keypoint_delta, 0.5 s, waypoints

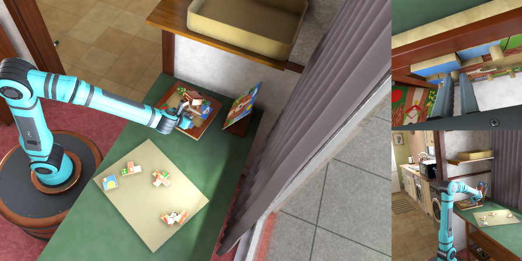R 59 1187 829, 46 65 60, -79 0 61, 10. Camera 1239, 7 84 53, 100 -8 0

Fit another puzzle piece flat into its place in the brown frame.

R499508502493501504509501492
